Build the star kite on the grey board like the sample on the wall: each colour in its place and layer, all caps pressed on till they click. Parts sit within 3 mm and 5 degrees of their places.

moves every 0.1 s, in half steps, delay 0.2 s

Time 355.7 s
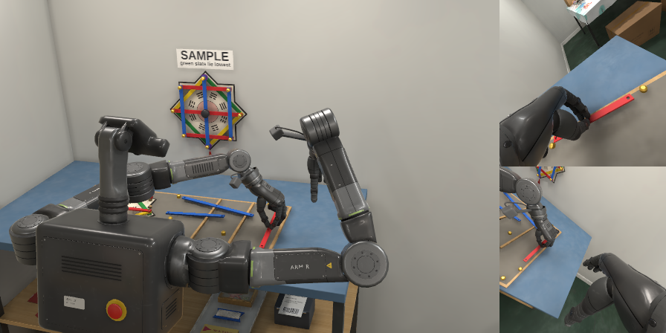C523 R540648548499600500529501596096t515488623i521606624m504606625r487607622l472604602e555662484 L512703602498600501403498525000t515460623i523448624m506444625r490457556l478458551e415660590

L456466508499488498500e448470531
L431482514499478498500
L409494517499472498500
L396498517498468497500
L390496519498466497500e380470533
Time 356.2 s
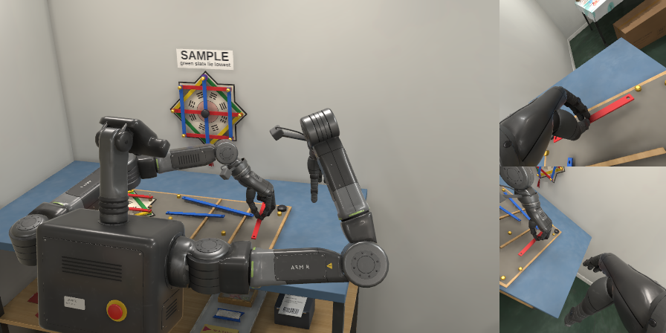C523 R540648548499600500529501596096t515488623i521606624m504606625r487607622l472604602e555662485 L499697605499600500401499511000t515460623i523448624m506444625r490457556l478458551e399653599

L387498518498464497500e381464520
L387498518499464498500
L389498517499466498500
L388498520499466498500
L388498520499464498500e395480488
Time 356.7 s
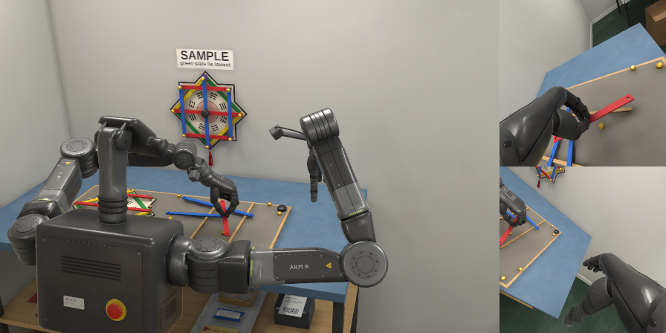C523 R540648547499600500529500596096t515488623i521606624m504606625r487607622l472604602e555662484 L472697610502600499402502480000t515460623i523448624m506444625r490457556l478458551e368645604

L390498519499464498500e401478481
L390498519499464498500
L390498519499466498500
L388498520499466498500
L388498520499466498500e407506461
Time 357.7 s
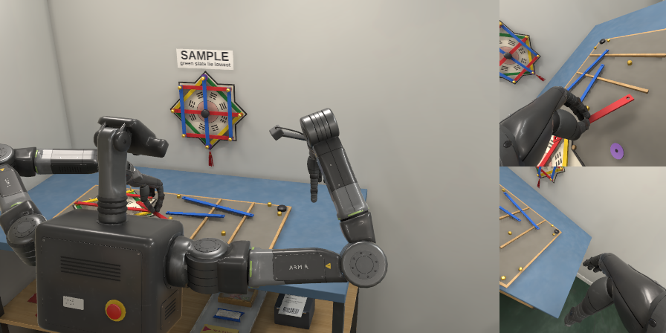C523 R540648548499600500529501596096t515488623i521606624m504606625r487607622l472604602e555662484 L419697620507600501430506429000t515460623i523448624m506444625r490457556l478458551e322645590

L390500519499464498500
L390498519500464500500
L393498519502466499500
L394498518502468499500
L407502516502472499500
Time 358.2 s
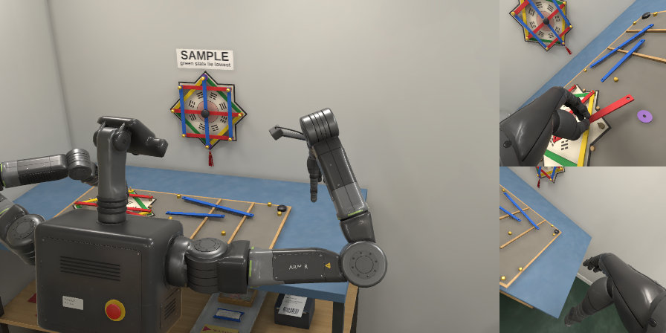C523 R539648548499600500529501596096t515488623i521606624m504606625r487607622l472604602e555662484 L388697626508600505458508409000t515460623i523448624m506444625r490457556l478458551e300654571

L425506513503476500500
L450512507501482502500
L475516503
L491516502
L497510500
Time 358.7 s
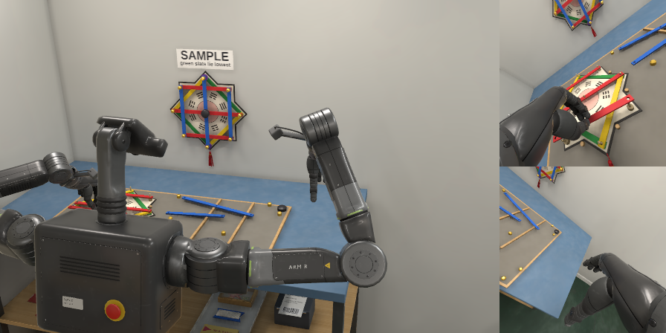C523 R539648548499600500529501596096t515488623i521606624m504606625r487607622l472604602e555662484 L372700629508599507475509403000t515460623i523448624m506444625r490457556l478458551e294661562

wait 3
L500498500
hold
hold
L499498498
hold
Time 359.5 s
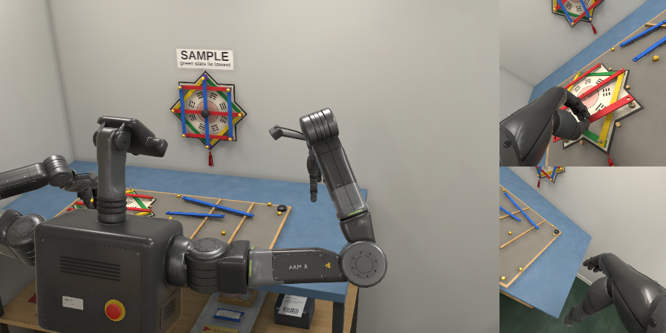C523 R539648548499600500529501596096t515488623i521606624m504606625r487607622l472604602e555662484 L372701629507599507475509403000t515460623i523448624m506444625r490457556l478458551e294661562

hold
L499500498503498498500
L499500498505498496500
L500502497505500496500
L500502497505500496500
L499506498
L497508500
L499510498
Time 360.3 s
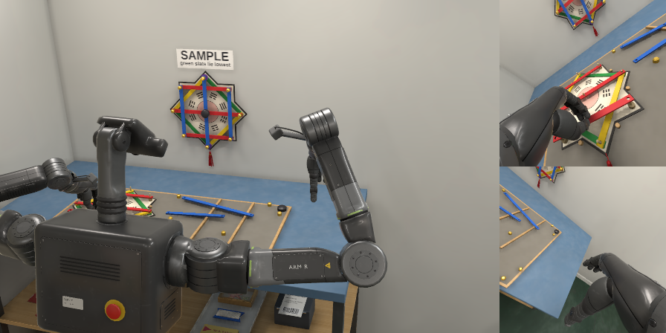C523 R539648548499600500529501596096t515488623i521606624m504606625r487607622l472604602e555662484 L372702629510599510476512404000t515460623i523448624m506444625r490457556l478458551e293662560

L499510498
L499510498
R499498498 L499514498
L500514500
L500512500
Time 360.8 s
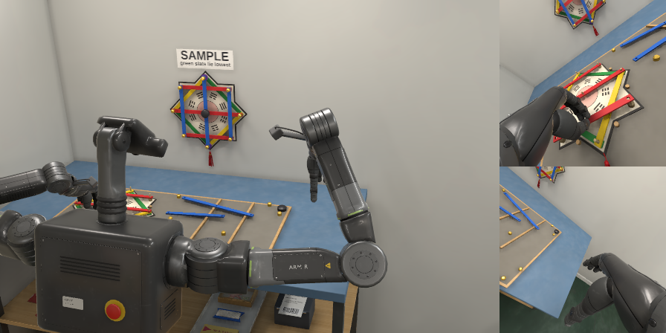C523 R539648548499600500529501596096t515488623i521606624m504606625r487607622l472604602e555662484 L372705629510599511476513404000t515460623i523448624m506444625r490457556l478458551e292663560

L499508498
L499502498
hold
hold
hold
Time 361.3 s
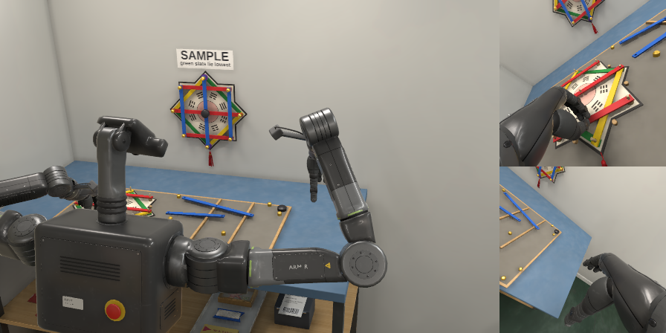C523 R539648548499600500529501596096t515488623i521606624m504606625r487607622l472604602e555662484 L372707629510599511476513404000t515460623i523448624m506445625r490457556l478458551e293663560

hold
L502498499
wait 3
Lt501496499i500499500m500503499r500500501
Lt500502500i501495500m500498499r500502503l500500502
Lt500508501i501490501m500493500r500503506l501503505
Lt500510502i501489502m500492501r500502508l501503507
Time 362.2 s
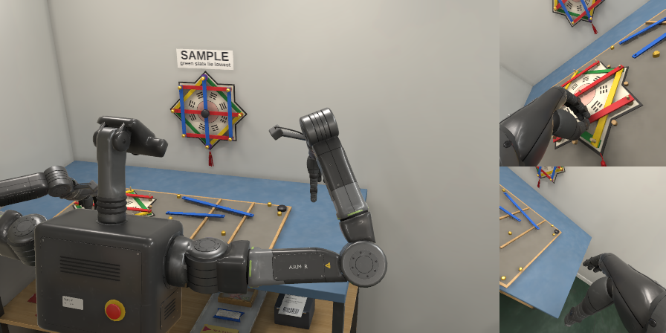C523 R539648548499600500529501596096t515488623i521606624m504606625r487607622l472604602e555662484 L372707629510599511476513404000t515460623i523447624m506444625r490458557l478458551e293663560

Li500493501
Lr500500504l500500504
Ll500500502
hold
L500494500498500501500
L500484500495500504500
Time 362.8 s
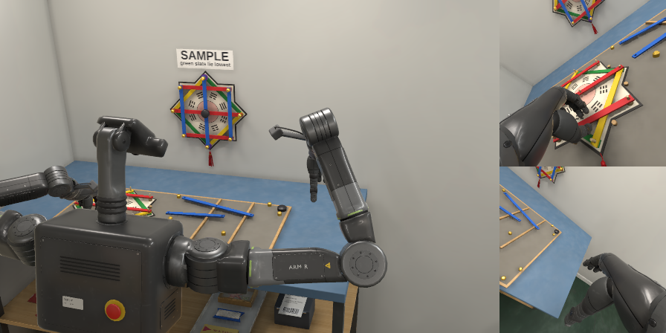C523 R539648548499600500529501596096t515488623i521606624m504606625r487607622l472604602e555662484 L372707629510599511476513404019t515470625i524436625m506436626r490460566l479461560e293663560

L500474500492500509500
L501464502487500512500
L501464502487500512500e519470529
Re500500500 L501472502490500510500e517474520
L499482498495500506500e510482510
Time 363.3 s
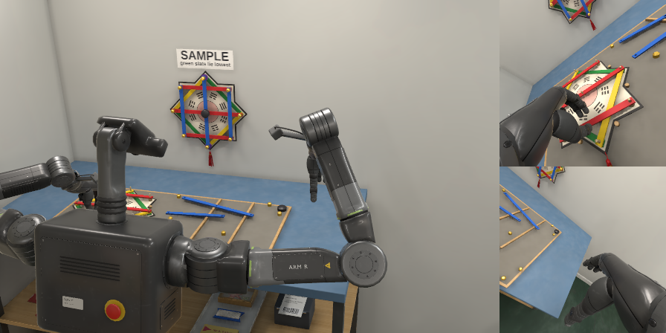C523 R539648548499600500529501596096t515488623i521606624m504606625r487607622l472604602e555662484 L372702629504600504476505403019t515470625i524436625m506436626r490460566l479461560e295661563

L499492498
hold
hold
hold
hold
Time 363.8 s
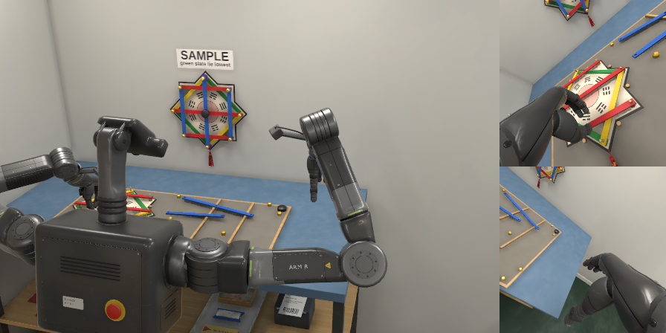C523 R539648548499600500529500596096t515488623i521606624m504606625r487607622l472604602e555662484 L372699629500600500476500403019t515470625i524436625m506436626r490460566l479461560e297657566

Lt500504501i500494502m500503497
Lt499517502i498480503m499515485
Lt499531501i496468501m499518468
Lt500534498i493467497m500515459
Lt500526496i494478495m501505466
Lt501514497i496490497m501500483
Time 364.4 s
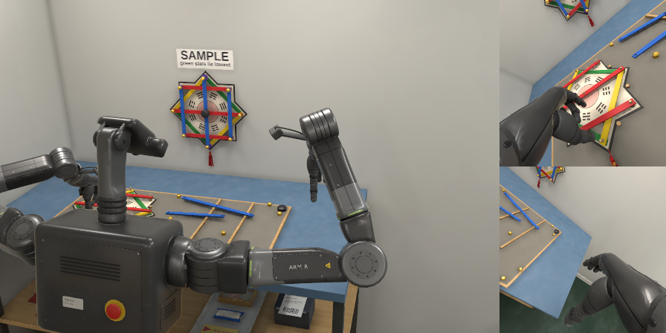C523 R539648548499600500529501596096t515488623i521606624m504606625r487607622l472604602e555662484 L372699629500600500476500403046t514493627i521410628m505454601r490460566l479461560e297657566

Li498496498m501500493
hold
L500498497t500497501i499503501
L511500492500496500500t500491501i500509501
L525502484500492500500t500486501i500515501
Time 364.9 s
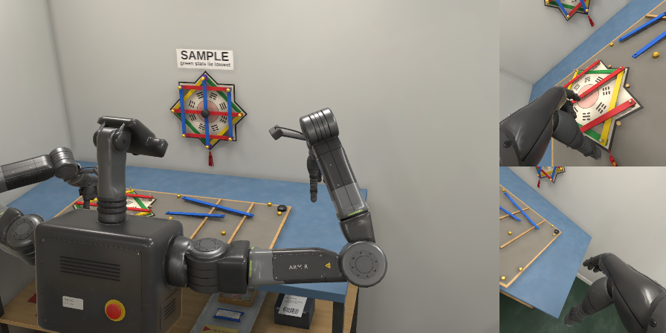C523 R539648548499600500529501596096t515488623i521606624m504606625r487607622l472604602e555662484 L372699629500600500476500403071t515512623i515395624m506457575r490460566l479461560e297657566

L545504474500486500500t500487499i500513496
L561506465500480500500t500490494i500512489
L577508456500474500500t500490488i501512483
L587510449500470500500t500489484i501511487e587448578
L593510447500470500500t500490487i501509493e602446581
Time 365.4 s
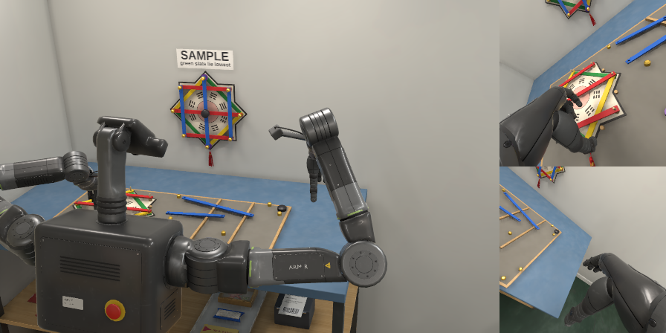C523 R539648548499600500529501596096t515488623i521606624m504606625r487607622l472604602e555662484 L385701622500600500490500401039t516492619i516419614m507457575r490460566l479461560e305651576

L593510447500470500500t500494493i500503498e620446578
L588512448500470500500t500497498i500503500
L582510452500472500500t500498500i500501500
L563522461499478498500t500497499i500503499m500500499r500500499l500500499
L543530474499486498500t501498500i500501500m499500500r500500501l501500500
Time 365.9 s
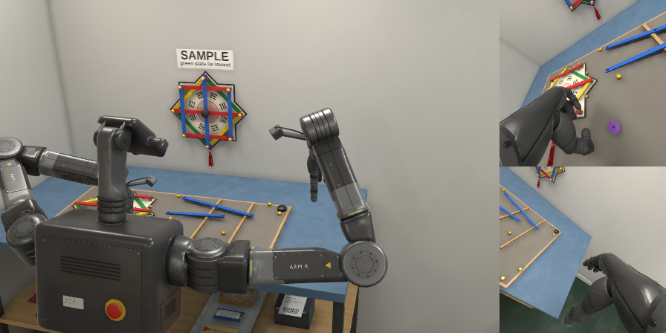C523 R540648548499600500529501596096t515488623i521606624m504606625r487607622l472604602e555662484 L405703611500600501513501401025t516482607i516427608m507457575r490460566l479461560e328641592

L519532486499492498500i500501500r500499500
L506524495t500497499i500503499m500500498r500499499l500500499
L499514498t500501500i500499500m501500500r500499500l499500500
Lt500499500r500500501l500500501
Lm500500501l500500501
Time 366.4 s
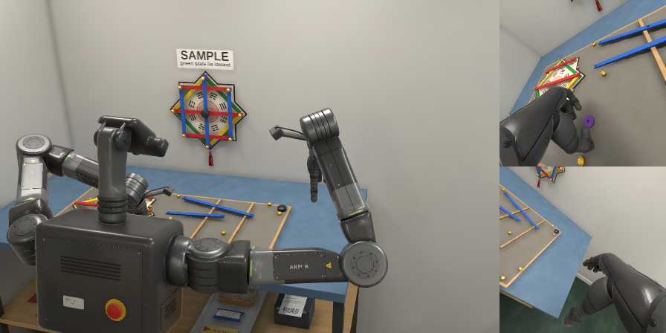C523 R539648548499600500529501596096t515488623i521606624m504606625r487607622l472604602e555662484 L413710606500600500523500403020t516478606i517430607m506457573r490459565l478461559e345642600

Lt500499500
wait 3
L498506497
L496514495e508500501
L496520495
L499520498
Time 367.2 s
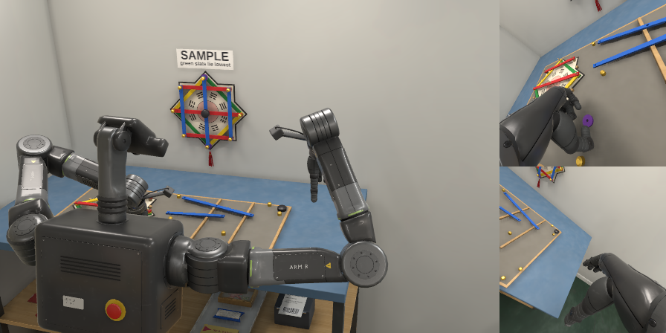C523 R540648548499600500529501596096t515488623i521606624m504606625r487607622l472604602e555662484 L413711606500600500522500403021t517478606i517428607m506457574r490459566l478461560e345642600

L497516500
L497512500
hold
hold
hold
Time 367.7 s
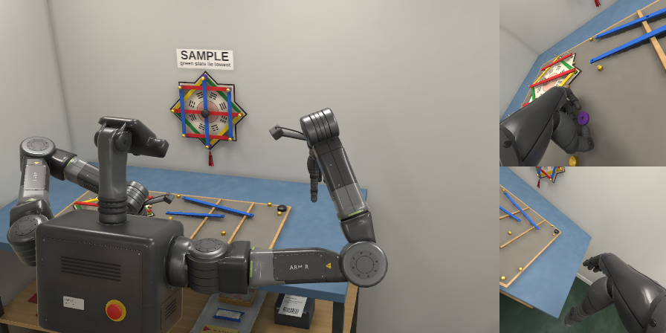C523 R540648548499600500529501596096t515488623i521606624m504606625r487607622l472604602e555663485 L413716606500600500522500403021t517478606i517428607m506457574r490459566l478461560e346644601

Lt501495500i501505500
hold
hold
Li500504500
Lt500499500i500504501
Lt500498500i500504501
